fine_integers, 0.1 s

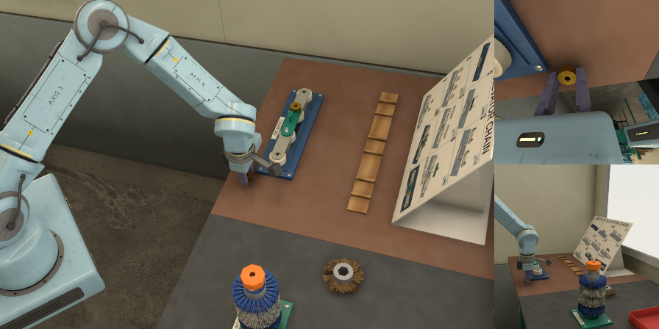R 571 -29 19, 0 0 -100, -77 -64 0, 26. Base. Camera 245 -832 1056, 26 61 -75, 87 -49 -10
57054,-2852,1860,-28389,13362,-4,2636,0,0,0

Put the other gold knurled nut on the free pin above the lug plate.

57205,-2753,2560,-28504,13113,-3,0,3,3,0
